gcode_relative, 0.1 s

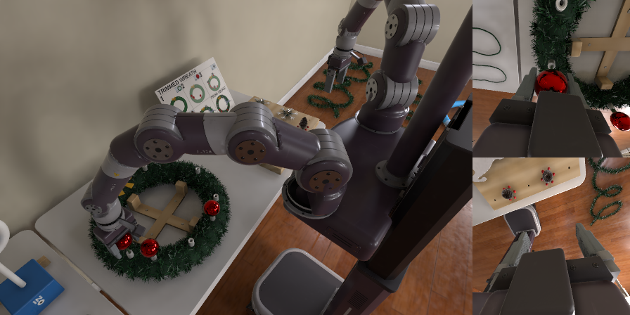R 316 -439 1066, 0 0 -100, 0 -100 0, 94. L 432 513 897, -1 0 -100, 14 -99 0, 56. Base. Camera -81 602 1652, 48 -53 -70, -74 -67 0

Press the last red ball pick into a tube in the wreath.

T2 G91 G1 X-1.4 Y1.3 Z-0.8 A0.0 B0.0 C0.0 S45.9
